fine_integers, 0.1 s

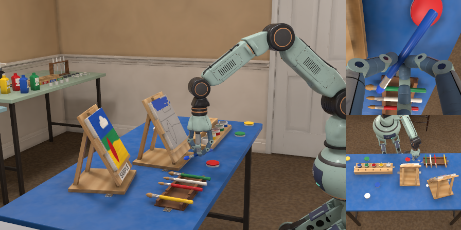R 509 156 74, -2 3 -100, -79 61 3, 8, tips 0 -18 147, 9 6 144, -5 5 146. Base. Camera 427 1634 608, 12 -96 -25, -99 -12 -1
50892,15625,7396,13852,-28141,-542,775,0,-1786,14709,860,583,14450,-515,526,14590,0,0,0

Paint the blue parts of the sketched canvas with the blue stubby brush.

51650,18707,7697,11843,-29013,-722,0,0,-1185,14478,669,348,14345,-121,17,14291,-19,1,0
